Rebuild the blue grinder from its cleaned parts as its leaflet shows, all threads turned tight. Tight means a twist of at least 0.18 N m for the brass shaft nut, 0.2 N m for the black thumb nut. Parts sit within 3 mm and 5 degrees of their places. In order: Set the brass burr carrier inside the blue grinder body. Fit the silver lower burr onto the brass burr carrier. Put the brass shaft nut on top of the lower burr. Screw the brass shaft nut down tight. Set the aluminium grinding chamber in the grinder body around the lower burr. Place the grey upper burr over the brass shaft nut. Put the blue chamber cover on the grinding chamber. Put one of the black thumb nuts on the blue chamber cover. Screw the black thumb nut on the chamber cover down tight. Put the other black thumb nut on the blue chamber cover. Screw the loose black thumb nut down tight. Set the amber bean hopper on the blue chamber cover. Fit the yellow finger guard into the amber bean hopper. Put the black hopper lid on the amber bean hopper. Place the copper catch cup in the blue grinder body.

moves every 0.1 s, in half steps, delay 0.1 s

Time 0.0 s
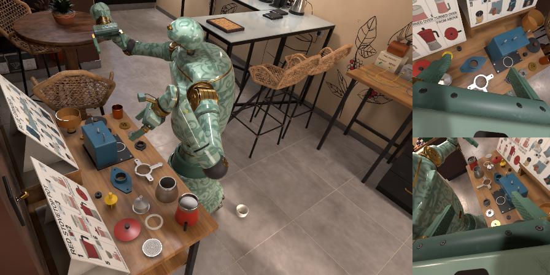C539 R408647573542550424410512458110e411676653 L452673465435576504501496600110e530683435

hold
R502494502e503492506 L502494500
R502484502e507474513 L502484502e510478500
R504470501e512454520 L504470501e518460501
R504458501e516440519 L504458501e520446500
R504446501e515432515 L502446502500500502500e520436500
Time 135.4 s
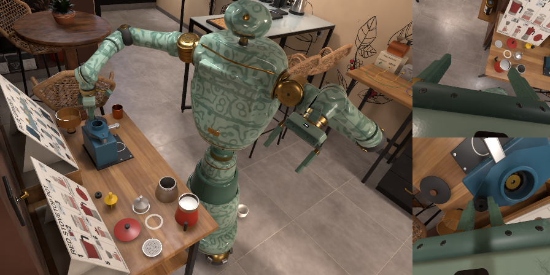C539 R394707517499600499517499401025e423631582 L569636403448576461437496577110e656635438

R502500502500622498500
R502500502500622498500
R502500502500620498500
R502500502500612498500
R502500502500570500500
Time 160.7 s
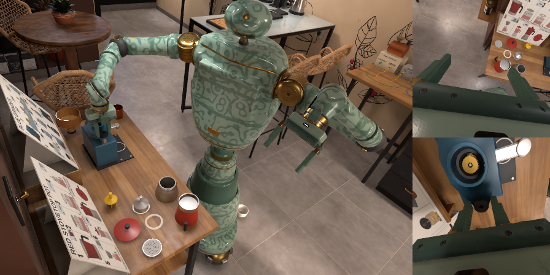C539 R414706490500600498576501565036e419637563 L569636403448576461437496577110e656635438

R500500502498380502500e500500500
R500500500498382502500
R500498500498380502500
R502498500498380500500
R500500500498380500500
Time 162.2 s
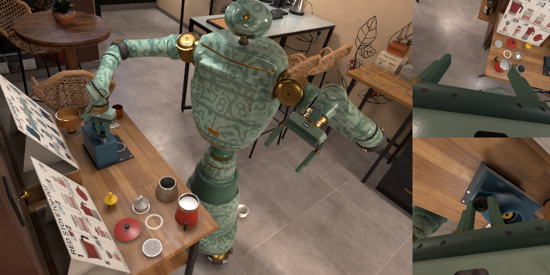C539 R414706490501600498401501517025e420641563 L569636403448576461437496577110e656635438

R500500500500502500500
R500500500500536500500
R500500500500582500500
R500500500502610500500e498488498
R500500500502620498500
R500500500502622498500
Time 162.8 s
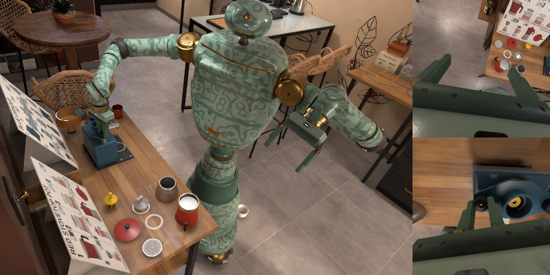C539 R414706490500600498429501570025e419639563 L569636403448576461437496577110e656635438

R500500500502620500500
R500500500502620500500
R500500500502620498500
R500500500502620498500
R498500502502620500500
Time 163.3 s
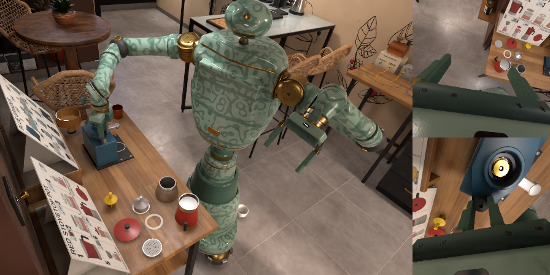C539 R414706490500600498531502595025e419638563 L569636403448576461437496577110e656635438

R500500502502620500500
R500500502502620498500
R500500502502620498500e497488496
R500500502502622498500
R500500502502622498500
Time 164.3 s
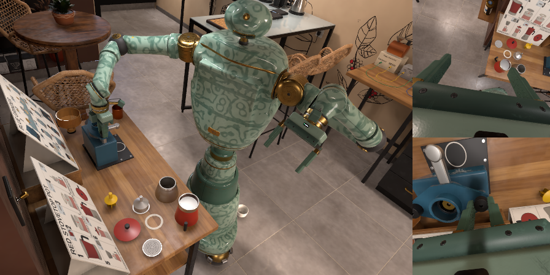C539 R414706490500600498559499419025e418635562 L569636403448576461437496577110e656635438

R502500502500620498500
R502500502500618498500e498488498
R502500502500620498500
R502500502499620496500
R502500502499584496500
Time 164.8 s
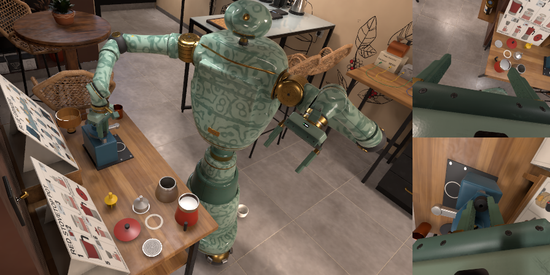C539 R414706490499600498454498411025e418633562 L569636403448576461437496577110e656635438

R502500500500538498500
hold
hold
R502500500500500500511
hold
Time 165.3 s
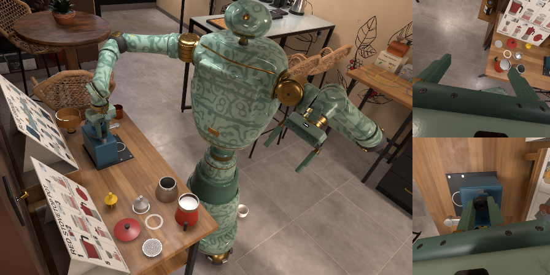C539 R414706490500600498432498427029e418632562 L569636403448576461437496577110e656635438

R500500500500498500500
R500500502500464500500
R500498502500418500500
R500498500500388500500
R498498500498380502500
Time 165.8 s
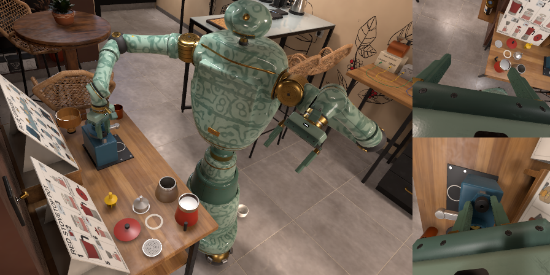C539 R414706490500600498464498407036e418633562 L569636403448576461437496577110e656635438

R500500500498378502500
R500500500500380500500
R500500500500380500500
R500500502498380502500e500500500
R500500502498380502500
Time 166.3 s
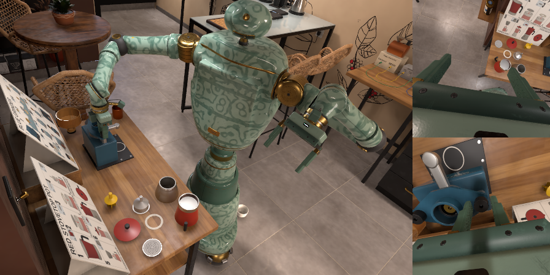C539 R414706490501600498568498427036e418635562 L569636403448576461437496577110e656635438

R500498500498380502500
R500498500500380500500
R500500500500380500500
R500500500498380502500
R500500502498380502500
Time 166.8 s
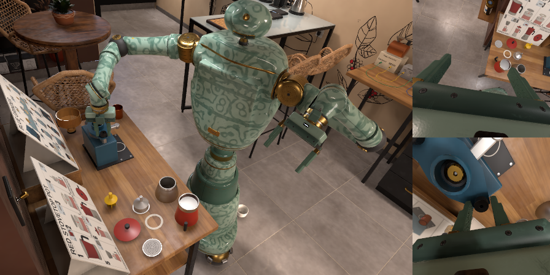C539 R414706490501600498596500528036e419636563 L569636403448576461437496577110e656635438

R500498502498380502500
R500498500498380500500
R500500500500382500500
R500500500500380502500e500498500
R502500500498380502500
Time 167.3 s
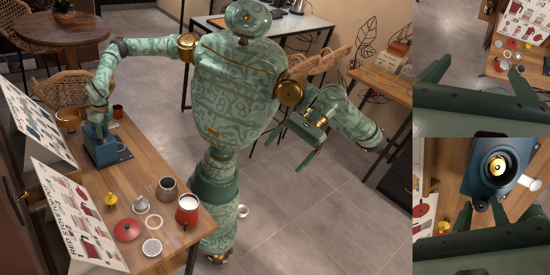C539 R414706490501600499519501598036e419638563 L569636403448576461437496577110e656635438

R500498500498380502500
R500500502498380500500
R500500500498380500500
R500500500498380502500
R500498502500382502500
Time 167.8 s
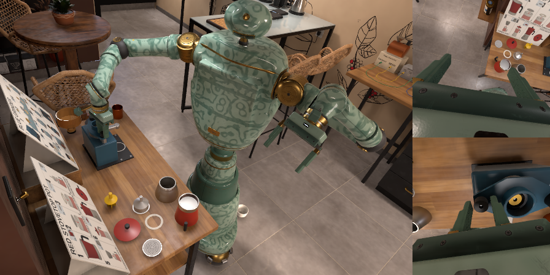C539 R414706490500600498421501561036e419639563 L569636403448576461437496577110e656635438

R500498502500416500500
R500500500500462500500
hold
hold
R500498502500500500465
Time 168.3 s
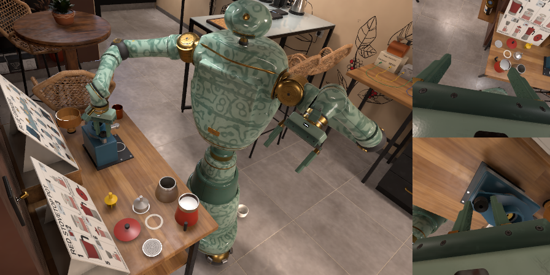C539 R414706490500600499401500516036e420641563 L569636403448576461437496577110e656635438

hold
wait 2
R500500500500502500500
R500500500500536500500
R500500500500582500500
R500500502500610498500
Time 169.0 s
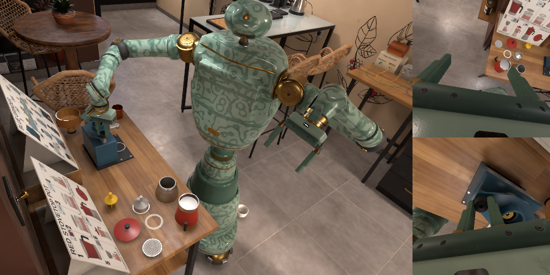C539 R414706490500600498403501526025e420640563 L569636403448576461437496577110e656635438

R500500502500620498500
R500500502502620498500e498488498
R500500500502620498500
R500500500502620498500
R500500500500620498500
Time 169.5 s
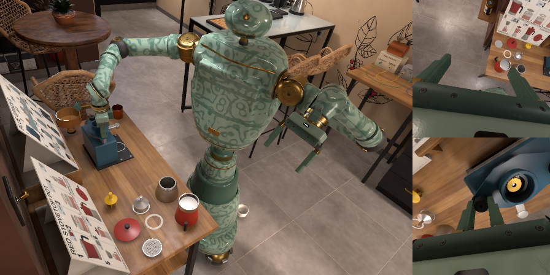C539 R414706490500600498475502597025e419638563 L569636403448576461437496577110e656635438

R500500502500622498500
R500500502502620498500
R500500502502620498500
R500500502502620498500
R500500502502620498500
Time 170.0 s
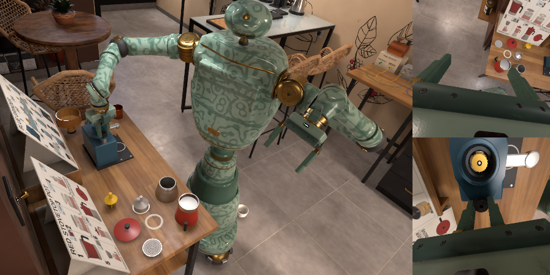C539 R414706490500600498575501566025e419637563 L569636403448576461437496577110e656635438

R500500502502620498500e497488496
R500500502502620498500
R500500502502622498500
R500500502501620496500
R500500502499620496500
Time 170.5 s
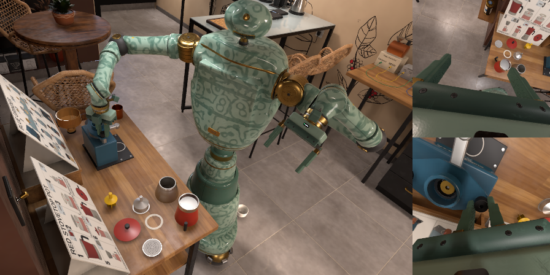C539 R414706490499600498593500462025e418635563 L569636403448576461437496577110e656635438

R500500500500620498500
R500500500500618498500
R500500502500620498500
R500500502499620496500
R500500502499620496500e499490494
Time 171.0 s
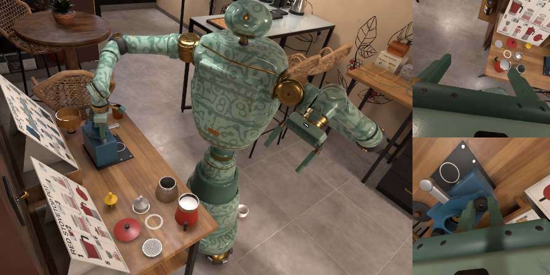C539 R414706490499600498508498400025e418634562 L569636403448576461437496577110e656635438

R500500502502618498500
R500500502502584500500
R500500502500538500500
hold
hold
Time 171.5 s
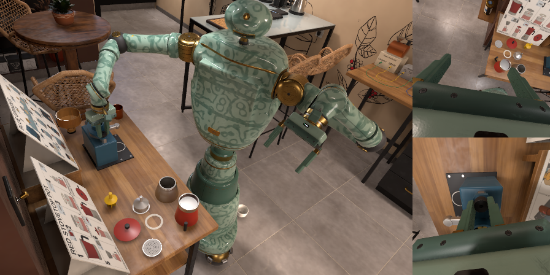C539 R414706490500600498432498426024e418632562 L569636403448576461437496577110e656635438

R500500502500500500512
hold
hold
hold
R502500498500484500500
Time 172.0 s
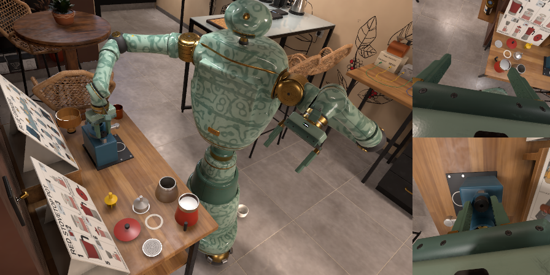C539 R414706490500600498432499427036e418632562 L569636403448576461437496577110e656635438

R502500500500440500500
R500498500500400500500
R500498500498382500500
R500500500498380500500
R500500502498380502500
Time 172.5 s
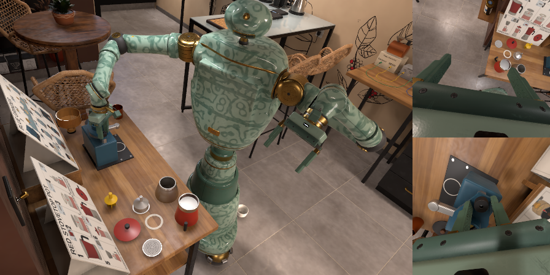C539 R414706490501600498487498401036e418634562 L569636403448576461437496577110e656635438

R500498500498378502500
R500500500500380502500
R500500500500380502500e500500498
R500500502500380500500
R500498500498380500500
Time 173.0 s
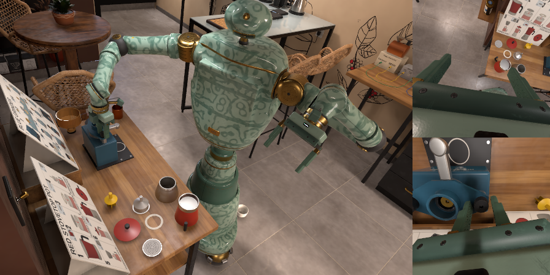C539 R414707490500600498583499444036e419635562 L569636403448576461437496577110e656635438

R500498500498380500500
R500500500498380502500
R500500500498380502500
R500500502500378502500
R500498502498380502500
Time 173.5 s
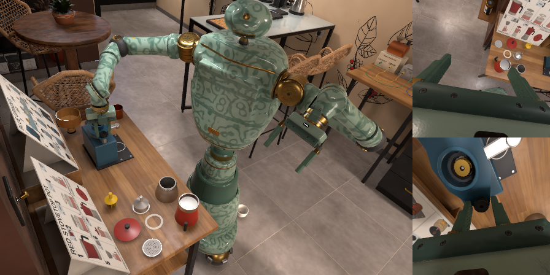C539 R414707490500600498587501549036e419637563 L569636403448576461437496577110e656635438

R500500500498380500500
R500498500498380500500e500500500
R500500500500378502500
R500498500498380502500
R500500502498380502500
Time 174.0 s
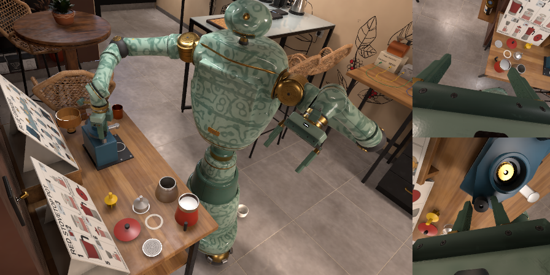C539 R414706490500600498495502600036e419638563 L569636403448576461437496577110e656635438

R500500502498380500500
R500500500498380500500
R500498500498378502500
R500498500498394502500
R500500500500440500500
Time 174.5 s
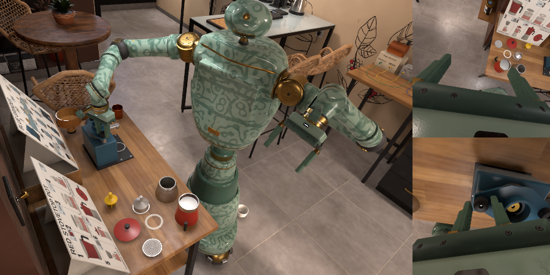C539 R414706490500600498408501540036e420640563 L569636403448576461437496577110e656635438

R500500502500478500500
hold
hold
R500500500500502500464
hold
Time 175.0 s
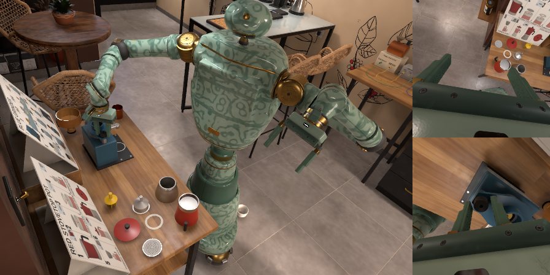C539 R414706490500600498401501514036e420641564 L569636403448576461437496577110e656635438

hold
hold
hold
hold
R500498500500514500500
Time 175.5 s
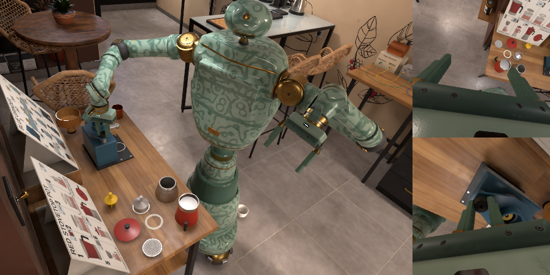C539 R414707490500600498401501514025e420641563 L569636403448576461437496577110e656635438

R500498500500558500500
R500498500502600500500e497490496
R500498500502618500500
R500498500502622498500
R500498500500622498500
